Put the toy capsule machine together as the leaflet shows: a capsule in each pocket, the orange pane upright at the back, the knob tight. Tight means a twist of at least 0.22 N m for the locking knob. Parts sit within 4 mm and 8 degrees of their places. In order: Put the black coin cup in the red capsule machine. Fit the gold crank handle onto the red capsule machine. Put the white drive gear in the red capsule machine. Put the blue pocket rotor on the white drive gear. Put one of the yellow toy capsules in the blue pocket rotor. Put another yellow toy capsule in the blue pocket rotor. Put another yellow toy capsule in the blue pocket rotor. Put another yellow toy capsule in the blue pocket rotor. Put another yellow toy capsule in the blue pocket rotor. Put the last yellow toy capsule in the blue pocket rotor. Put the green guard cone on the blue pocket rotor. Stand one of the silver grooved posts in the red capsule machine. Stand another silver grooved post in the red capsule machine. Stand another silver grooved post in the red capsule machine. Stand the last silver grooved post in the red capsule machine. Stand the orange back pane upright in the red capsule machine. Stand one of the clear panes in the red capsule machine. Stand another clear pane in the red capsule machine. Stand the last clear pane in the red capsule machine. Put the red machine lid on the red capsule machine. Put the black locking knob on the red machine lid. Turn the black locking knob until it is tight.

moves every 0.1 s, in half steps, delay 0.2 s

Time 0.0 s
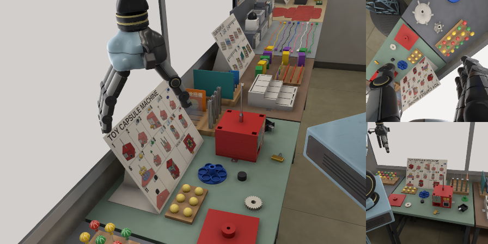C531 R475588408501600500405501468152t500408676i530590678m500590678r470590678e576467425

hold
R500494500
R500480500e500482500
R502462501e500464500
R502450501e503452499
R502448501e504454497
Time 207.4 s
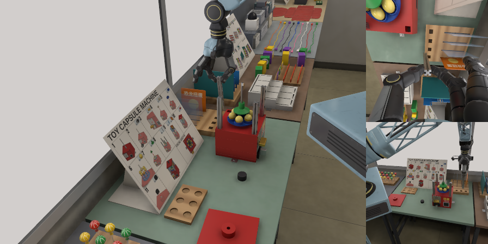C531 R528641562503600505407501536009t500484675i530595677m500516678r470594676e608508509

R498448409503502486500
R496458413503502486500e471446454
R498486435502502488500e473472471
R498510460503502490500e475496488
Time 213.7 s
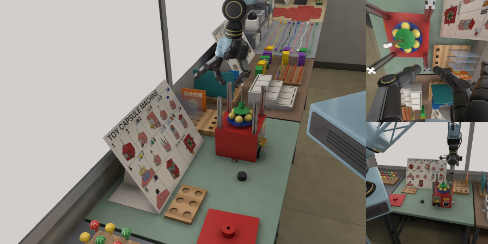C531 R536633538494600504408493539028t500473675i530624657m500525678r470623658e619489499

hold
hold
hold
Rt500497502i500499502m500503502r500501499
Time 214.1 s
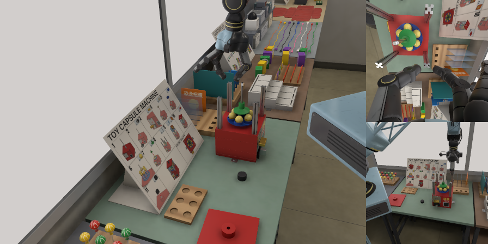C531 R536628538494600504408493539028t500473675i530624657m500525678r470623659e620486497

Rt500481506i500491508m500519505r500493505
Rt500457506i500479515m500539505r500481513
Rt500441500i500472518m500556500r500479514
Rt500449495i500475514m500544496r500478511
Rt500467493i500484508m500527495
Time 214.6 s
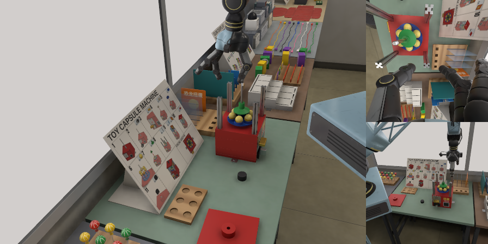C531 R536628538494600504408493539077t500450682i530612667m500550684r470608670e620486497

Rt500486495m500514496r500494501
Rt500494498r500499500
Rt500497499
R497502505500494500500t500501499i500495500m500497499r500496500
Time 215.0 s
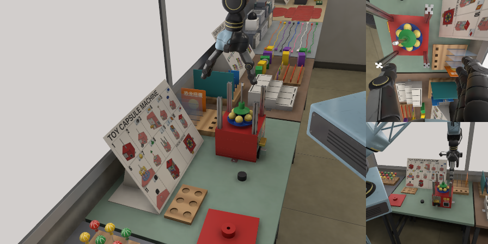C531 R536628538494600504408493539152t500410677i530592678m500588679r470591678e620486497

R490508517500484500500t500506500i500492500m500492500r500492500
R484514528500476500500t500510500i500490500m500489500r500490500
R481516533501474503500t500511500i500490500m500489500r500490500
R480516532501472503500t500510500i500490500m500490500r500490500e510546531
